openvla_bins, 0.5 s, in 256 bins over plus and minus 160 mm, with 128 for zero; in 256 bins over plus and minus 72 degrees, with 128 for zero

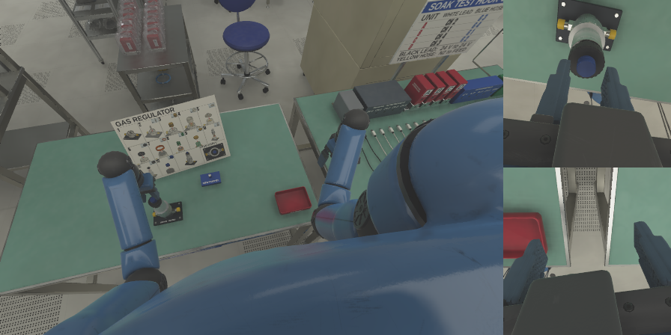R 321 -34 866, 0 49 87, 92 -34 19, 94. L -358 102 767, 0 49 87, 97 -20 11, 35. Base. Camera 916, 0 -49 -87

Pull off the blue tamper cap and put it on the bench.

128 128 128 128 128 128 255 128 133 135 128 129 128 95 128 128 128
